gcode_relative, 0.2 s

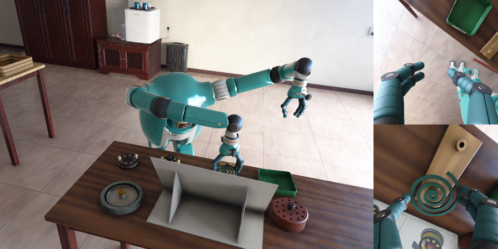R 547 94 887, 0 -1 -100, -2 100 -1, 95, tips 0 -59 146, 12 54 147, -12 53 146. L 444 451 1080, 0 0 -100, 0 -100 0, 45, tips 0 32 145, 12 -30 147, -12 -30 147. Base. Camera 1423 -394 1633, -83 28 -47, 29 96 6

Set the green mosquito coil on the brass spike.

T1 G91 G1 X-10.3 Y-23.6 Z23.4 A0.0 B0.0 C0.0 S80.4
T2 G91 G1 X0.0 Y0.0 Z0.0 A0.0 B0.0 C0.0 S45.8
